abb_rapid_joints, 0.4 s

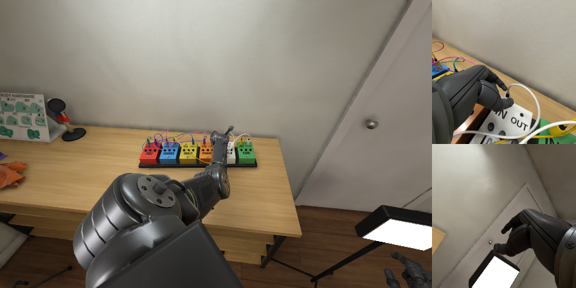R joints 55 60 -94 138 -49 -49 104, 440 -61 331, 68 46 -57, 47 32 82, 15, tips 13 20 105, 13 59 105, 5 36 62, -8 34 55, -18 32 50. L joints 39 16 56 46 -39 -27 78, 566 655 120, 69 15 -71, 21 -98 0, 10, tips 13 -23 104, 13 -56 105, 5 -37 61, -8 -34 55, -18 -33 48. Torso joints 858. Base. Head 54 42. Camera 102 69 736, 43 61 -66, 81 -58 0
T_ROB_R: MoveAbsJ [55.3,60.3,-94.0,138.2,-48.9,-48.6,104.1], vmax, fine, tool0;
T_ROB_R: g_MoveTo 14.8;
T_ROB_R: Set_thumb [12.8,20.4,104.6];
T_ROB_R: Set_index [12.6,59.0,105.3];
T_ROB_R: Set_middle [5.2,36.4,62.4];
T_ROB_R: Set_ring [-8.3,33.6,55.2];
T_ROB_R: Set_little [-18.1,32.4,50.2];
T_ROB_L: MoveAbsJ [38.9,16.3,55.7,45.6,-39.1,-27.4,78.1], vmax, fine, tool0;
T_ROB_L: g_MoveTo 10.2;
T_ROB_L: Set_thumb [13.0,-23.4,104.2];
T_ROB_L: Set_index [12.9,-55.7,105.1];
T_ROB_L: Set_middle [4.9,-36.6,60.9];
T_ROB_L: Set_ring [-8.1,-34.1,54.8];
T_ROB_L: Set_little [-17.7,-33.2,48.1];
Set_torso [858.1];
Set_base [0.0,0.0,0.0];
Set_head [54.4,41.6];

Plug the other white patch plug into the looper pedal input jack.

T_ROB_R: Set_thumb [12.7,20.4,104.6];
T_ROB_R: Set_index [12.2,59.6,105.0];
T_ROB_R: Set_middle [5.1,36.4,61.7];
T_ROB_R: Set_ring [-8.4,33.7,55.2];
T_ROB_R: Set_little [-18.0,32.3,50.3];
T_ROB_L: MoveAbsJ [39.3,16.7,55.8,44.4,-40.1,-26.8,78.9], vmax, fine, tool0;
T_ROB_L: g_MoveTo 1.1;
T_ROB_L: Set_thumb [12.0,-29.7,104.2];
T_ROB_L: Set_index [13.0,-48.8,105.2];
T_ROB_L: Set_middle [5.1,-36.9,62.5];
T_ROB_L: Set_ring [-8.1,-34.1,54.7];
T_ROB_L: Set_little [-17.9,-33.3,50.6];
Set_base [-0.1,0.2,0.0];
